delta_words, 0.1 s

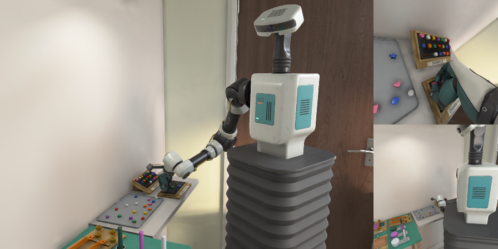R -121 602 1350, -2 100 4, -36 -4 93, 2, tips 18 33 107, 19 57 108, 7 44 69, -10 41 62, -21 39 56. Base. Camera 1445, 0 19 98, 100 0 0

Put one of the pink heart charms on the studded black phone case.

R down 1 tipaway 0 open 6t500495501i500504500m500500500r500500500l500500501 B500500500
